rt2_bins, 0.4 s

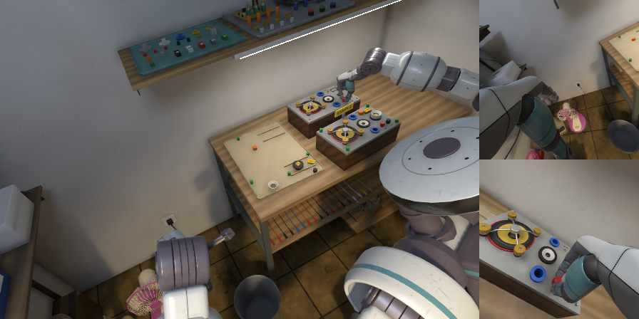R 712 -628 137, 0 1 -100, 95 -31 0, 3, tips 22 42 153, 24 74 155, 9 56 78. L 513 456 293, 0 0 -100, -100 0 0, 119, tips 21 14 152, 30 -130 154, 6 -130 154. Base. Camera 130 503 944, 59 -42 -69, -69 -71 -16

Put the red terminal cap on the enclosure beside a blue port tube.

0 128 128 128 128 128 128 242 127 118 130 127 137 130 128 128 128 128 128 128 128 128 128 0 128 128 128 128 128 128 128 128 128 128 128 128
